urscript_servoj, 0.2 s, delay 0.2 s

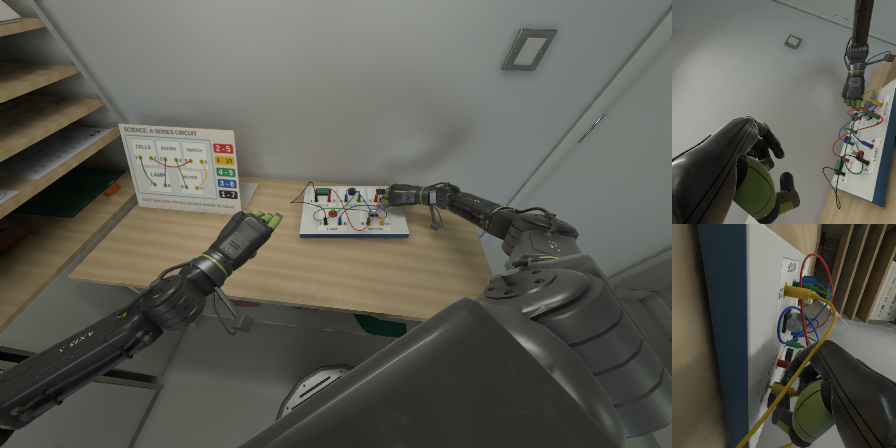R joints 25 62 -42 54 -20 40 10, 547 -520 50, 83 -19 -53, 25 97 4, 0, tips 17 36 106, 19 57 108, 7 45 63, -10 43 56, -22 41 51. L joints 57 39 -81 124 -6 -28 41, 440 -61 240, 64 -45 -62, -7 77 -63, 9, tips 18 -30 106, 18 -64 108, 6 -43 74, -10 -40 66, -22 -39 60. Torso joints 436. Base. Head -29 50. Camera 89 -38 641, 56 -31 -77, -48 -88 0
servoj([0.4339, 1.0810, -0.7381, 0.9489, -0.3577, 0.7041, 0.1737]) # right
rq_move(255) # right
set_thumb([0.017, 0.036, 0.106]) # right
set_index([0.019, 0.057, 0.108]) # right
set_middle([0.007, 0.045, 0.063]) # right
set_ring([-0.010, 0.043, 0.056]) # right
set_little([-0.022, 0.041, 0.051]) # right
servoj([0.9907, 0.6754, -1.4141, 2.1557, -0.1114, -0.4871, 0.7163]) # left
rq_move(230) # left
set_thumb([0.018, -0.030, 0.106]) # left
set_index([0.018, -0.064, 0.108]) # left
set_middle([0.006, -0.043, 0.074]) # left
set_ring([-0.010, -0.040, 0.066]) # left
set_little([-0.022, -0.039, 0.060]) # left
set_torso([0.436])
set_base([0.000, 0.000, 0.0000])
set_head([-0.5051, 0.8736])

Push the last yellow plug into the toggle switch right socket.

servoj([0.4433, 1.0460, -0.7382, 0.8907, -0.3638, 0.7292, 0.1500]) # right
rq_move(254) # right
set_thumb([0.020, 0.054, 0.095]) # right
set_index([0.022, 0.039, 0.096]) # right
set_little([-0.022, 0.042, 0.051]) # right
servoj([0.9934, 0.6724, -1.4155, 2.1518, -0.1089, -0.4869, 0.7160]) # left
rq_move(231) # left
set_thumb([0.018, -0.029, 0.106]) # left
set_little([-0.021, -0.039, 0.060]) # left
set_base([0.000, 0.000, -0.0002])
set_head([-0.5032, 0.8736])
